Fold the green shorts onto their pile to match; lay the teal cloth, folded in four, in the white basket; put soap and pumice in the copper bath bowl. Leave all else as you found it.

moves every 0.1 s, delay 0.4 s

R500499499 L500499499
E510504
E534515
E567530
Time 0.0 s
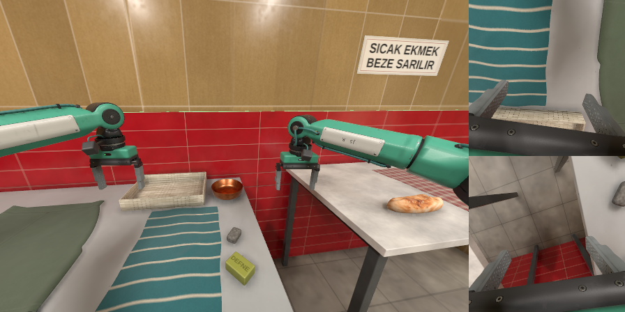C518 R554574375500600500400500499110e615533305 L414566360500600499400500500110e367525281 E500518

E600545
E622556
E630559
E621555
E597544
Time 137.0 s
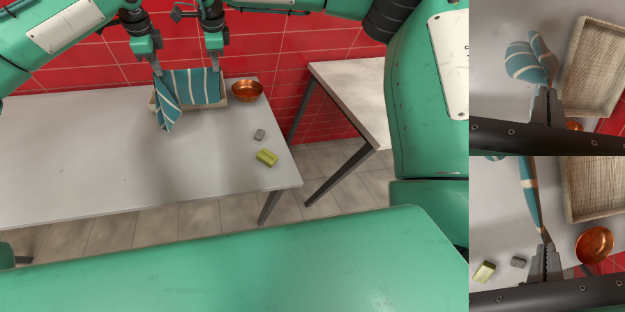C555 R484570387497598519485480597003e569514332 L439570380497598520485480597002e380540303 E491554

R469496477497500500500 L469496477496500500500
R469497478497500500500 L469496477496500500500
R470497478497500500500 L470497477496500500500e483498480
R471497478496500500500 L471497478496500500500e483490476
R473498479497500500500 L473497480497500500500e485492478
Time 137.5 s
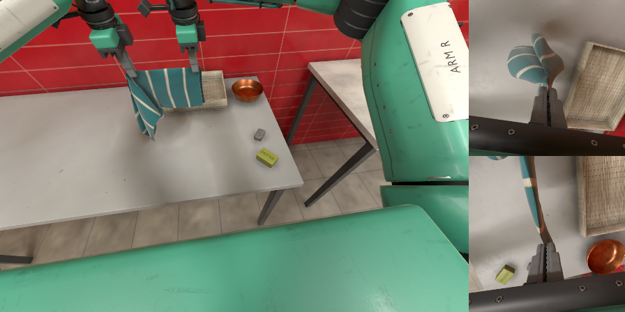C555 R469566377499599511484489598003e556513332 L423566369499599512484488598002e369539293 E491554

R475498481497500500500 L475497481497500500500
R477498482497500499500 L476498483497500500500
R478499483 L477498484497500500500
R479499483498500500500 L479498484498500499500
R482499485 L481498485498500500500
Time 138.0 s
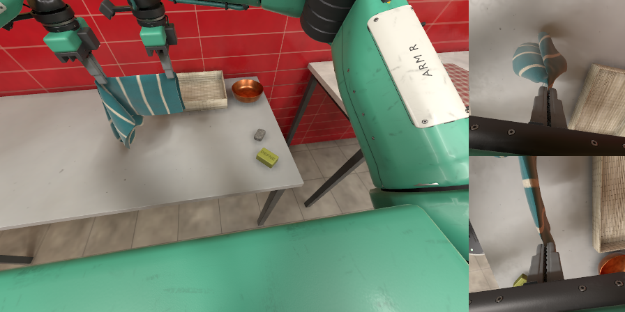C555 R452565366499600505484495599003e541513330 L407565357499600505484495599002e359537281 E491554

R489499490499500500500 L489499491
hold
hold
hold
hold
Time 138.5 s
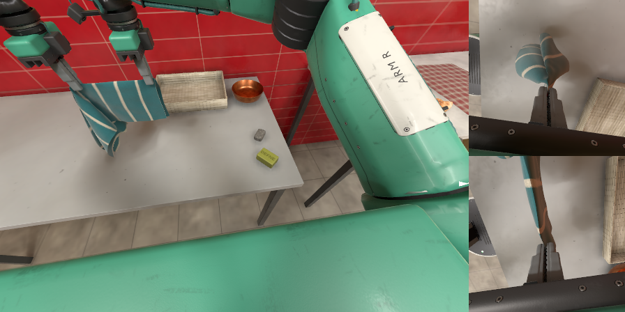C555 R440565357500600501484499599003e530515327 L395565349500600501484499599002e353540272 E491554

hold
hold
hold
hold
R502492499502500501500 L494496497500500500538
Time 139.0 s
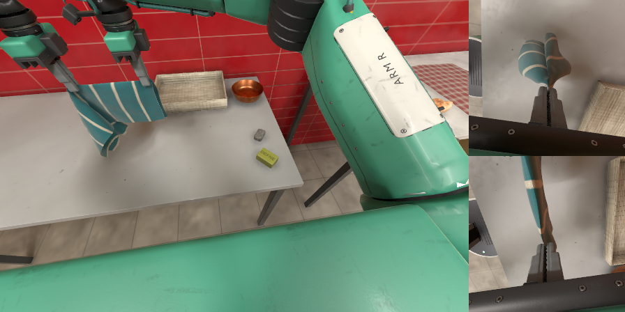C555 R439565356500600501484500599003e528515326 L394565349500600500484500599002e353540271 E491554

R502484498504499501500e499490494 L486494495e496493492
R501478497505499501500e499486492 L483495494e496490488
R500476497506500501500 L484497493e496495490
R499473498507501502500 L483499494e496500492
R498470498507500502500 L482501495
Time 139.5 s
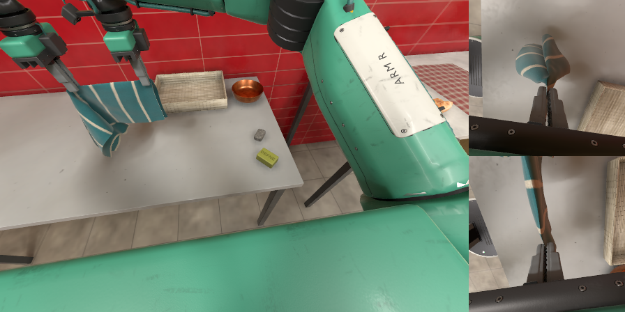C555 R439564356500600502484498599003e528514326 L392565349500600500484500599015e352540270 E491554

R496466497508500501500 L482503494
R494464495508500501500 L482505493
R492464494508500502500 L485507493
R492465494508500502500 L488510494
R493467496508500501500 L492512496
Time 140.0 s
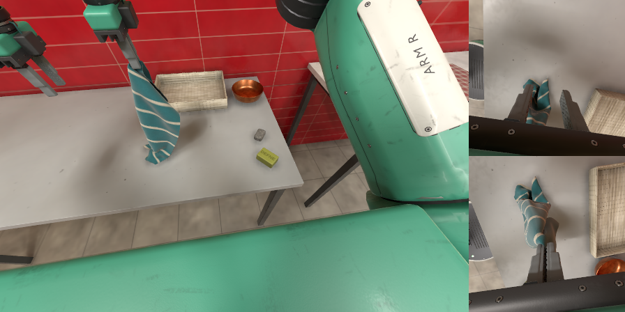C555 R438551356498599513484487598003e529505322 L383564346500600500484500599040e350537264 E491554

R493469496507500501500 L495514497
R492472495506500501500 L498514497
R493476495505500501500 L499513497
R497486496 L500508498
hold
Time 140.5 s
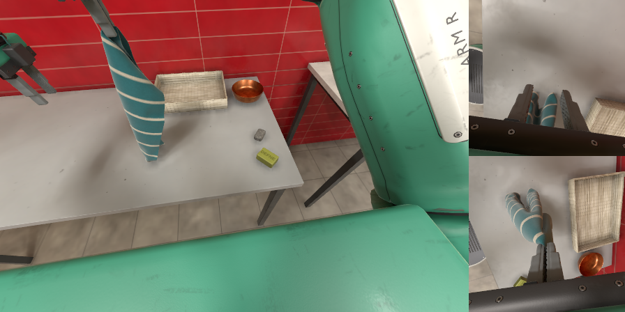C555 R434533354496596527484473595003e525496314 L375569344500600500484500599040e347541259 E491554

R502499500 L502499500
hold
hold
hold
R502498498
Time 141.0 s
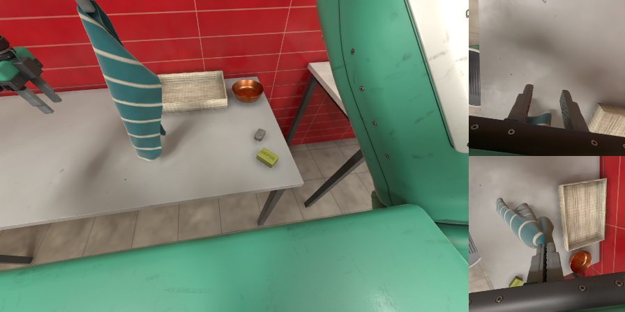C555 R431523352495594533484466593003e522493309 L374575343500600500484500599040e346543258 E491554

hold
hold
hold
hold
hold
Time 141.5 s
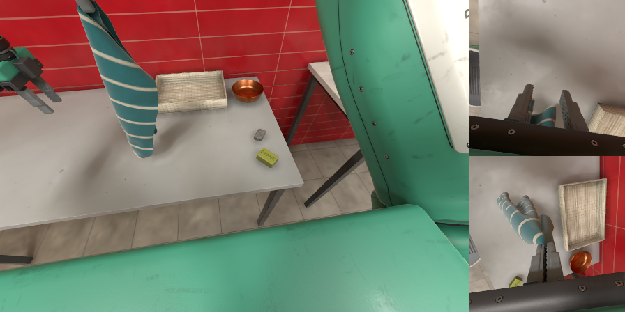C555 R431523352495594533484466593003e522493309 L374575343500600500484500599040e346543257 E491554

hold
R506506499 L503499499
R510512500499500500500 L504500499
R513514501498500500500 L506501500
R512514501497500500500 L506501501
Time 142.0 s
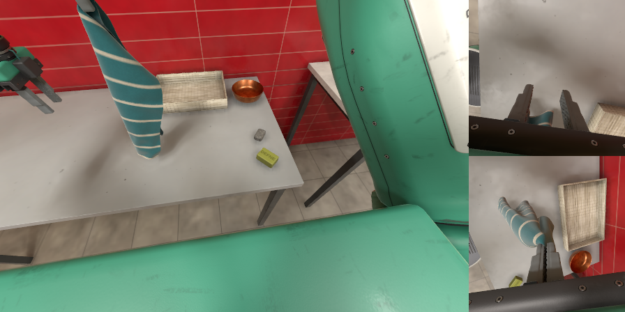C555 R431523352495594533484466593003e522493309 L374575343500600500484500599040e346543257 E491554

R512515501497500500500 L507501500
R513515501 L508501500
R516513502498500500500 L510501500
R517513502497500499500 L512501501
R519514503497500499500 L514502501e503497507
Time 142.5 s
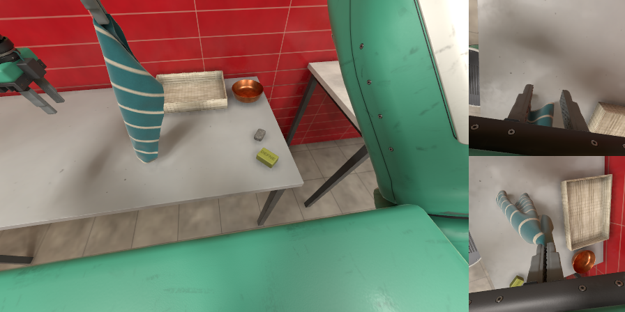C555 R435529353495595531484469594003e527494313 L375575343500600500484500599040e346543258 E491554

R520515503497500500500 L516502502
R522515503497500500500e518504509 L518501502
R523515504497500499500 L521501502
R524515504497500499500 L522502502
R525516504497500500500 L523503503
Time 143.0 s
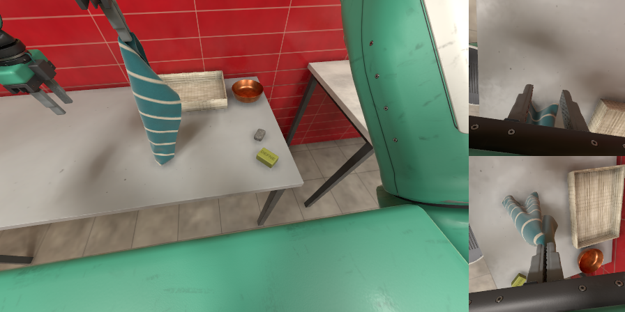C555 R442537355496596527484473595003e535496318 L380577344500600500484500599040e347543260 E491554

R525517504496500500500 L523503503
R525518504496500499500 L523503503
R525520504497500499500 L522504503
R525520504497501499500 L521504503e506499512
R525520504497501500500 L521504502e506497511
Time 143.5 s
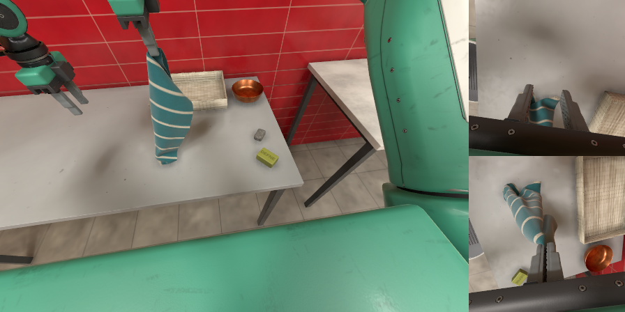C555 R454546357496598521484478596003e547498323 L390578346500600500483500599040e349543265 E491554

R524520504497500500500 L521505502
R524520504497500499500 L521506502
R523521504497500499500 L520506503
R523520503497500500500 L518507502
R522519503497500500500 L518507502
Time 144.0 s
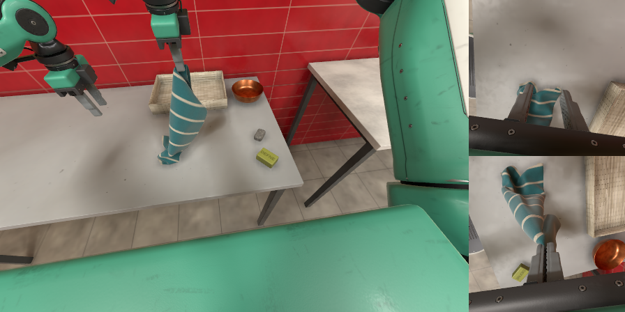C555 R467557360497599515484484597003e559504327 L401581348500600500484500599040e352542271 E491554

R522519503497500499500 L518507502
R520519503497500499500 L518506502
R519518502497500500500e513509503 L516506501
R518517502497500500500 L516506501
R517516502 L515507501
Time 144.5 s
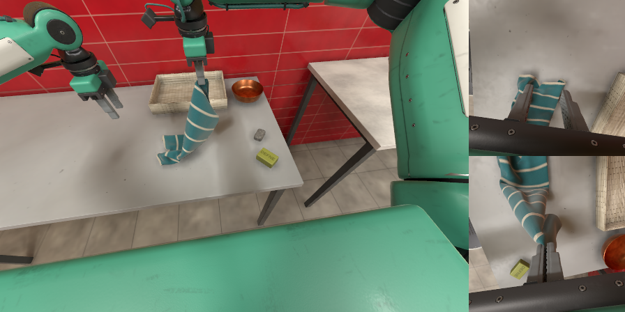C555 R478568362498599510484490598003e570510331 L411585349500600500483500599040e355543276 E491554

R517516502498500499500 L514507501
R516515502498500499500 L513506502e507498509
R515514502498500500500 L512505502e507499509
R514513501498500500500 L511504501
R513512501 L512505500
